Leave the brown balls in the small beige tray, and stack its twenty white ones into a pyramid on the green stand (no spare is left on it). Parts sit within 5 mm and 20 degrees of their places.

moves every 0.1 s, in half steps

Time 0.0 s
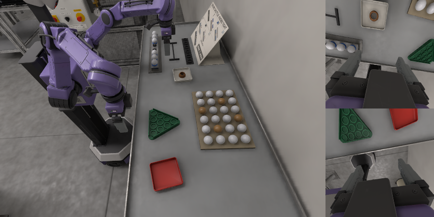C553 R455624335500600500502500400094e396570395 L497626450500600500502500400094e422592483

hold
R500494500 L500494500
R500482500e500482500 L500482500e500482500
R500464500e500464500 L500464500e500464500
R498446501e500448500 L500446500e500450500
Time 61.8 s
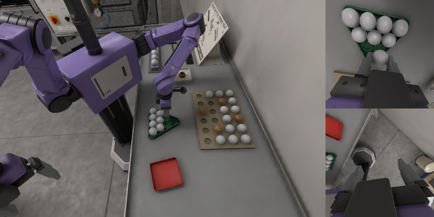C553 R413605270500600500433500426094e406548354 L493669374500600500498500600041e532593445

L504552498
L505566498
L504558498e508532488
L502540499
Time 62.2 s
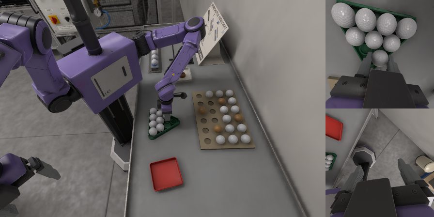C553 R414605270500600500433500426094e406548354 L494678373500600500498500600041e533597443

L498526501
hold
L500506500500500500511
L500502500
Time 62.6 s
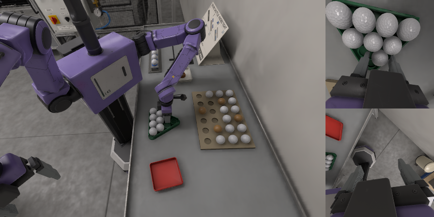C553 R413605270500600500433500426094e406548354 L493681373500600500498500600052e533599442

hold
hold
L500496500
L500478500
L502454499500496500500
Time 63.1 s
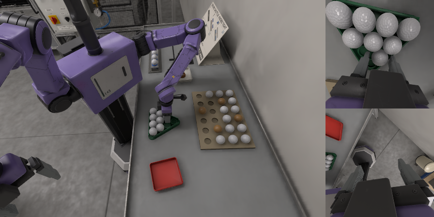C553 R413605270500600500433500426094e406548354 L494681373500600500498500600052e533598442

L514436492500484500500
L531430482500470500500e490466513
L557446466500460500500e493476505
L579466452500456500500e496492491
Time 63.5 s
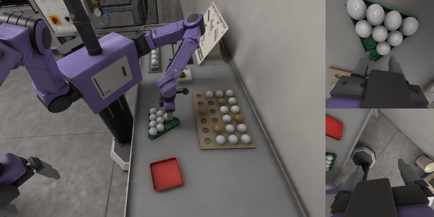C553 R413605271500600500433500426094e406548354 L498670371500600500485500599052e532593444

L593488444500454500500e498500481
L599502441500452500500e499506472
L601506441500452500500e498508466
L601508441499452498500e496508460
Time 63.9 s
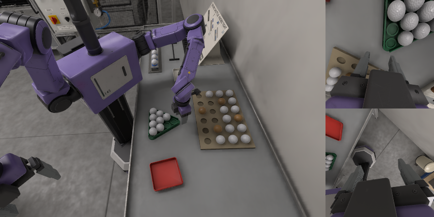C553 R414605270500600500433500426094e406548354 L513669361499600500459500591052e531593441

L600508439499454498500e495512454
L600510439499454498500e494514450
L602510438499454498500e491516445
L601510441499452498500e489520441
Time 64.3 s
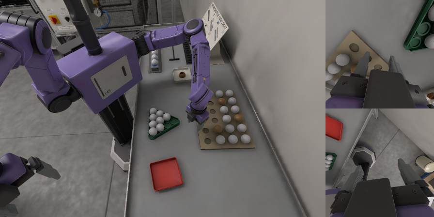C553 R413605270500600500433500426094e406548354 L530670351499600501437499578052e530595433

L601510441499452498500
L601510441499452498500
L597510442499452498500
L591510445499454498500
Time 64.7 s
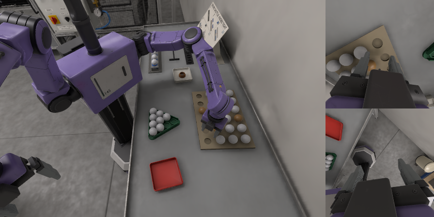C553 R413605270500600500433500426094e406548354 L546672342499600501418499558052e527599421

L574508454499460498500
L556506464499466498500
L534504478
L518502490499488498500
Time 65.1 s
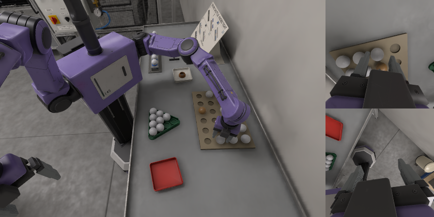C553 R414605270500600500433500426094e406548354 L556673335499600501408499540052e523605411

hold
hold
hold
hold
L500522500
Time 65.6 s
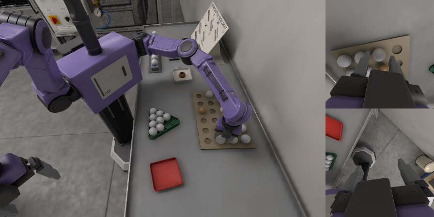C553 R413605270500600500433500426094e406548354 L557673335500600501408500538052e522605410

L500540500
L498552501e502528499
L500544500497500499500e506524504
L500532500
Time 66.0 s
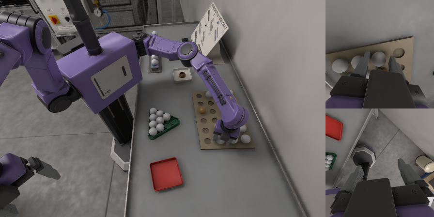C553 R413605270500600500433500426094e406548354 L557680335500600500408500538052e522609410

L500520500
hold
L500506500500500500460
L500500500500500500460
